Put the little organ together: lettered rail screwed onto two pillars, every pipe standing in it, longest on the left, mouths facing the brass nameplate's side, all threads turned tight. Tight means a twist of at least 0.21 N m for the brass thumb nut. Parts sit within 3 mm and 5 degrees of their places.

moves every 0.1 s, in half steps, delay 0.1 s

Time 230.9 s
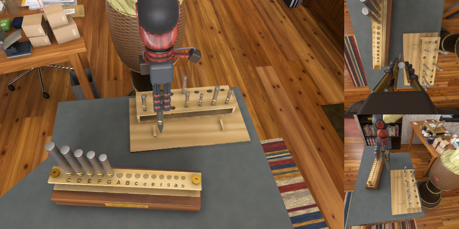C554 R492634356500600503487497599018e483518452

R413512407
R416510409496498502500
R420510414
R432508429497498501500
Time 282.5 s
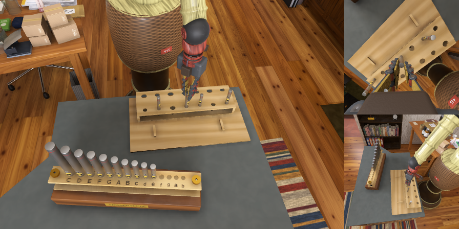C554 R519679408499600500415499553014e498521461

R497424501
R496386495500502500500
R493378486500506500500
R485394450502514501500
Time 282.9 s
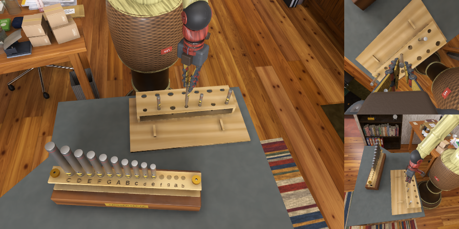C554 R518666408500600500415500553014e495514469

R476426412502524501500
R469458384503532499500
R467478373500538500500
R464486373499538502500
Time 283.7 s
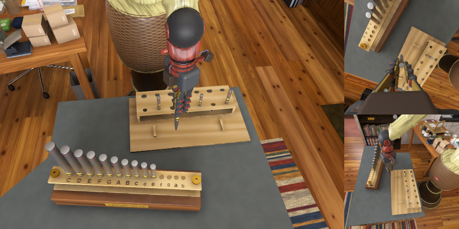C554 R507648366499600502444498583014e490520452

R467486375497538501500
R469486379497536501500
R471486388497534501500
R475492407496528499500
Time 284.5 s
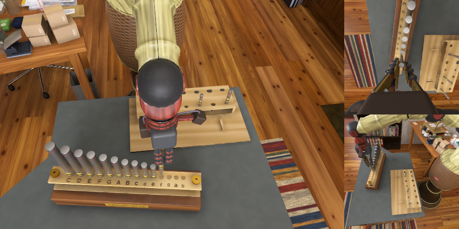C554 R496646324500600501484499599014e485548425

R502500504499500502500
hold
hold
hold
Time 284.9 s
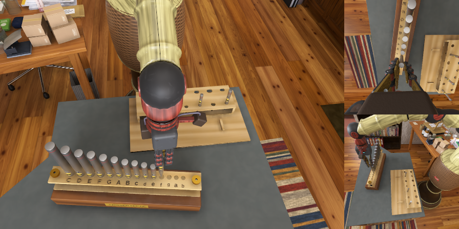C554 R496647324499600501484499599014e485549425

hold
R501496506
R502494508
hold
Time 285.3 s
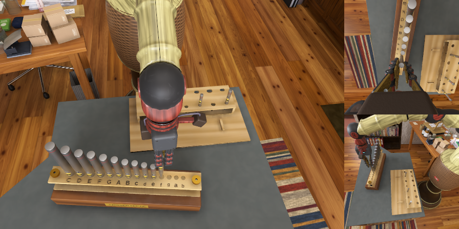C554 R496648324499600501484499599014e485549425

hold
R501496503
hold
R501506503
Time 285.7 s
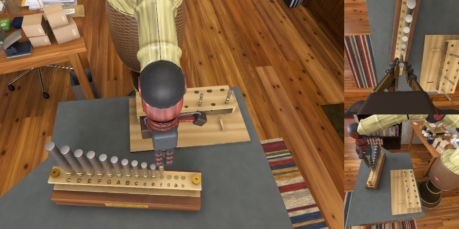C554 R496647324499600501484499599014e486548425

R501522506
R501540506
R501552503
R501554503
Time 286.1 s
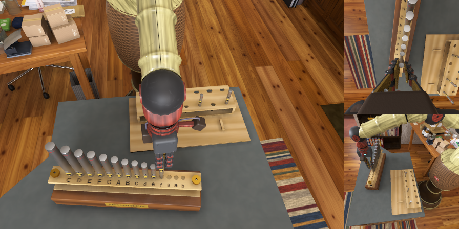C554 R496654324499600501484499599014e486551424

R501546503
R501534506
R501526506
R501516503
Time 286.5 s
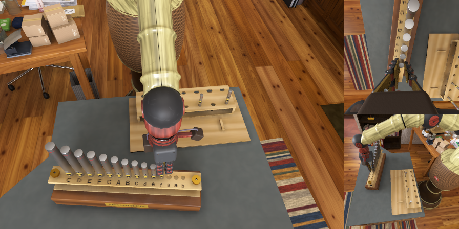C554 R496663324499600501484499599014e486556422

R501506503
hold
hold
R501498503500500500513
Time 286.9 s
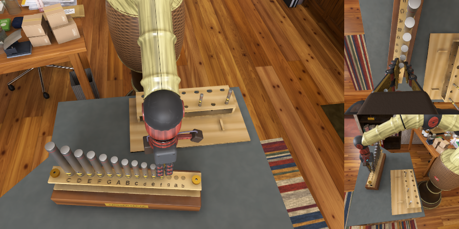C554 R496665324499600501484499599014e486557422

hold
hold
hold
hold
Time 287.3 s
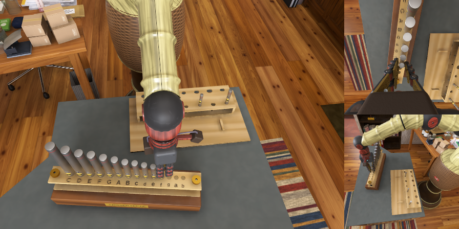C554 R496666324499600501484499599022e486557421

hold
hold
hold
R499460504
R503424509
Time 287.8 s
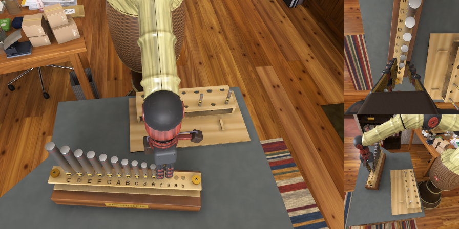C554 R496665324499600501484499599027e486557421

R522408531498504499500
R545428566500508500500
R565464591500512500500
R576496603502514501500
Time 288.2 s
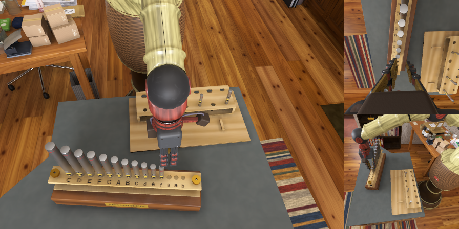C554 R500651330500600500487500599027e488544428

R579520609503514499500
R580520608501514498500
R579518609501514498500
R579516609502514501500
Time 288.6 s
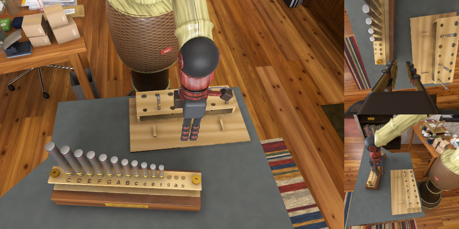C554 R516653351499600500497500600027e495532440

R579516609502514501500
R580516608501516498500
R579518609501516498500
R577518608501514498500
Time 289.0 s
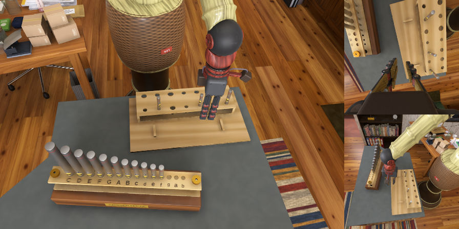C554 R533657373499600500507500600027e502525452

R578518607501514498500
R578518607501514498500
R577518606503514499500
R569520598503512499500
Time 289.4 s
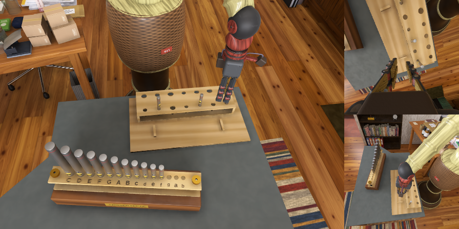C554 R549662394499600500518501598027e510521462

R553530576501510498500
R534542554501506498500
R515540524501504498500
R504528508
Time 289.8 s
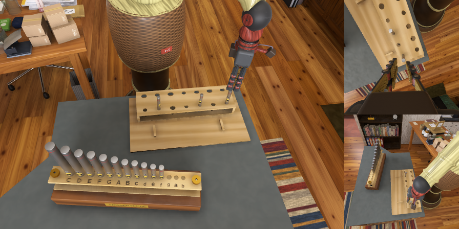C554 R561668411499600500525501597027e518522468

R497512501
hold
hold
hold
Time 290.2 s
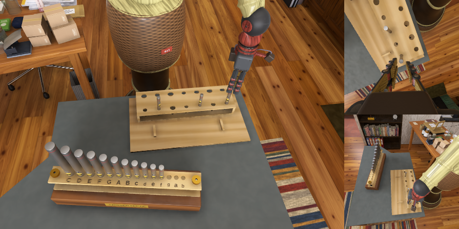C554 R562673412499600500526500597027e519524466

hold
hold
R497498498
R495498497
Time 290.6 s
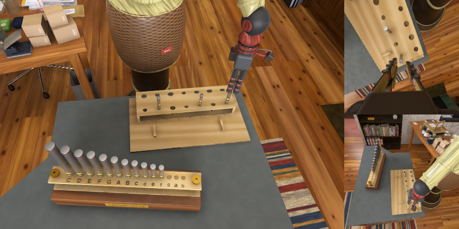C554 R562673412499600500526500597027e519524466

hold
hold
hold
R497510501
R497526501
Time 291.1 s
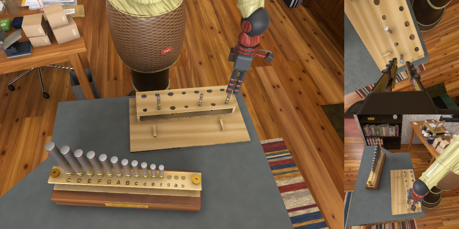C554 R562673411499600500526500597027e519524466

R497536501
R499532502
R499518502
hold
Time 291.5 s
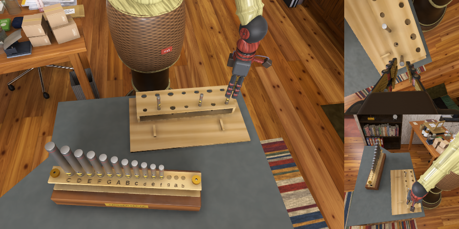C554 R562679411499600501526500597027e521528463

hold
R496496502500500500473
hold
hold
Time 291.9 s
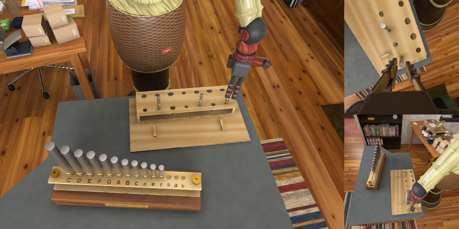C554 R562680411499600500526500597027e522529463

R498496499
hold
hold
hold
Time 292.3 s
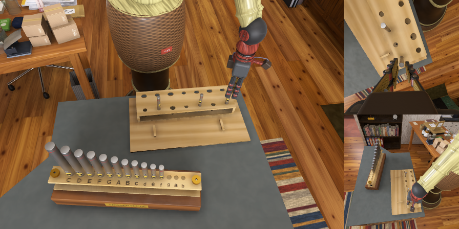C554 R562680411499600500526500597017e522529463

hold
hold
hold
hold
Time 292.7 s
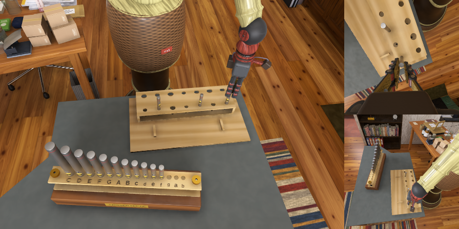C554 R562680411499600500526500597013e522529463

hold
R497460501
R496420499
R493382496
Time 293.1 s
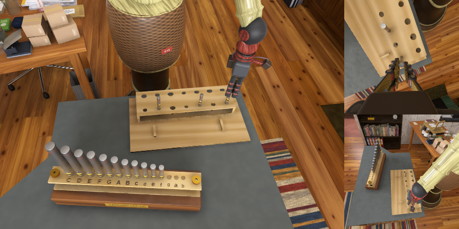C554 R562679411499600500526500597013e521528464

R483376486500498500500
R465396451502492501500
R442430417502488501500
R426464394503486502500
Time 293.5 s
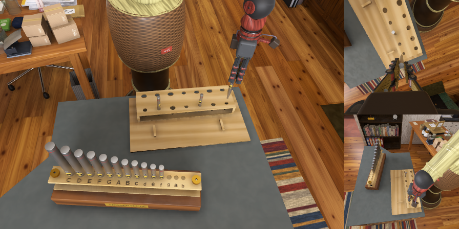C554 R559655407499600499523501597013e513516471

R422480386502486501500
R421486388499486502500
R419486390497484501500
R419484390497484501500
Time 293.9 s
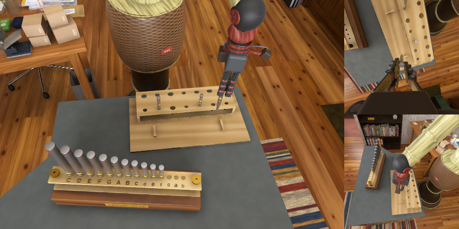C554 R544651385499600502514498599013e506519460

R419486390497484501500
R421488388497484501500
R422490389497484501500
R422488389499484502500
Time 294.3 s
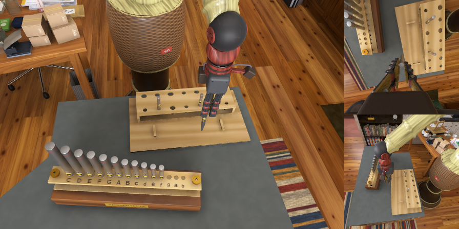C554 R528648362499600501502499600013e500526448

R422486389499484502500
R424486393497486501500
R428488398497486501500
R439494414497488501500
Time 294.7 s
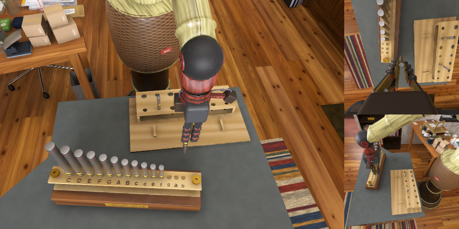C554 R512646338499600502491498600013e493537434

R453500433497490501500
R474510464497494501500
R492514487
R501510503
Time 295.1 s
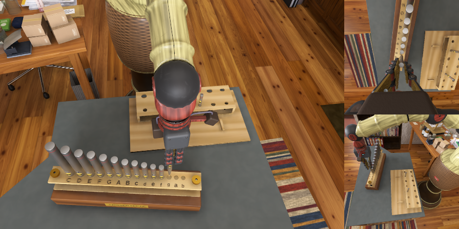C554 R502647323499600501484499599013e488549425

R502500504
hold
hold
hold
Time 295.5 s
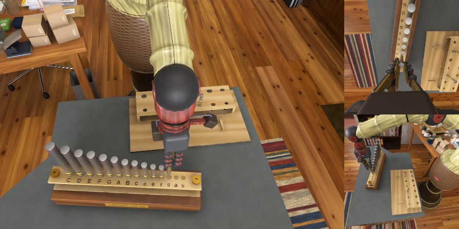C554 R502649323499600501484499599013e488550424

hold
R503496507
R503496509
hold
